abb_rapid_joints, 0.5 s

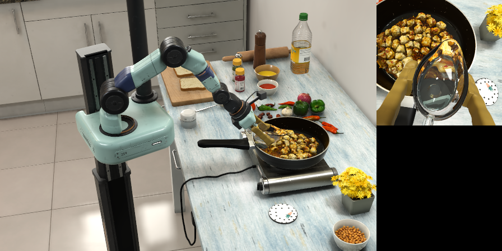R joints -71 48 99 3 -8 1, 216 440 186, 23 62 -75, 92 -39 -4, 62. Torso joints 883. Camera 1400 -407 1173, -75 36 -55, 46 89 -4
MoveAbsJ [-70.6,48.1,98.8,2.9,-8.4,1.4], vmax, fine, tool0;
g_MoveTo 61.5;
Set_torso [883.0];

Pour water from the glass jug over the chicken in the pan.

MoveAbsJ [-70.6,48.0,98.7,3.5,-8.0,0.8], vmax, fine, tool0;
g_MoveTo 52.0;
